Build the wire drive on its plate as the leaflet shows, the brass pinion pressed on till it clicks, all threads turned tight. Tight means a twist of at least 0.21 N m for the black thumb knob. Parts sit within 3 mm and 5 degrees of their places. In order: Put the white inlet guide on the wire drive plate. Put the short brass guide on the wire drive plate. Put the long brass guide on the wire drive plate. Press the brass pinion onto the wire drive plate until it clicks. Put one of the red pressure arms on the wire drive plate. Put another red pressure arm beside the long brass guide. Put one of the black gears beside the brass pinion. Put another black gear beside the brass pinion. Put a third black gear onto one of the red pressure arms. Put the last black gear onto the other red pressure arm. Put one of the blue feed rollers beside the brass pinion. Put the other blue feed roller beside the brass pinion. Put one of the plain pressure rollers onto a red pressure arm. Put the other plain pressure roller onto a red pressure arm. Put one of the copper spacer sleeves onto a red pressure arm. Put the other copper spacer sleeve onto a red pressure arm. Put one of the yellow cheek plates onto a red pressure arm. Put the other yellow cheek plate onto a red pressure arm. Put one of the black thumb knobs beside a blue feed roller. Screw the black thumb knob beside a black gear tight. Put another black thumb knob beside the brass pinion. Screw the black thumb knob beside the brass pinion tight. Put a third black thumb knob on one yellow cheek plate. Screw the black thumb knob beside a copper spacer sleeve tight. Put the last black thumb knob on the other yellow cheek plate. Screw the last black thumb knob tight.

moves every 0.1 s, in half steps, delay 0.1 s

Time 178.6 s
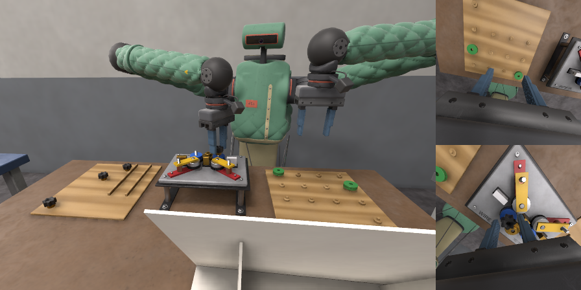C522 R500563394501600499447499415038e407495480 L566548386500600500400500509060e685485431

R501496502498390501500e499530487
R499498503498390501500
R499498503499392503500e501528487
R499498503499388503500
R501496502498390501500e501528487
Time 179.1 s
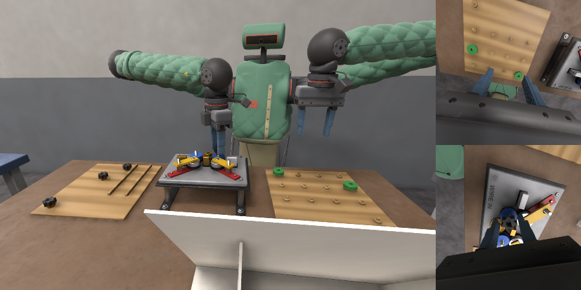C522 R500563394501600499545498411038e405501479 L566548386500600500400500509060e685485431

R500498504498388501500
R501496502498394501462e502524488
R501498502499430503500
R501498502498472501500
hold
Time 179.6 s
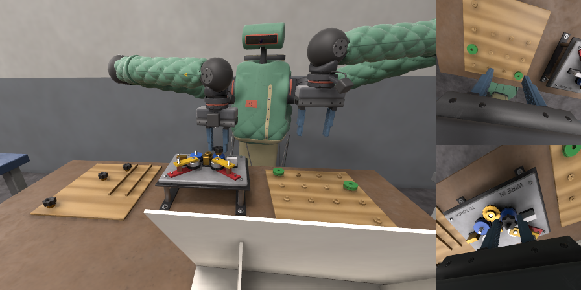C522 R501563394501600499597499474028e404506478 L566548386500600500400500509060e685485431

hold
hold
R497498503500506500500
R497498503500542500500
R497498503502584499500e507492495
R497498503501606497500
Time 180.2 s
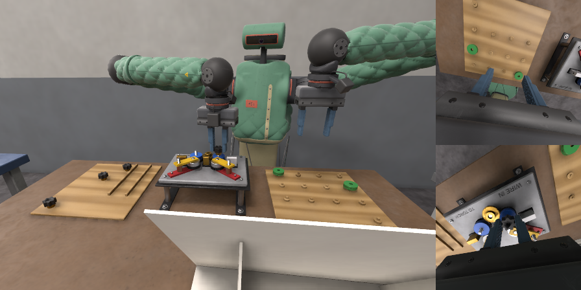C522 R500563394501600498590498455027e404505478 L566548386500600500400500509060e685485431

R497498503501612497500e507486497
R497498503501612497500
R497498503501610497500e509484496
R497498503501608497500
R497498503501612497500e510482498
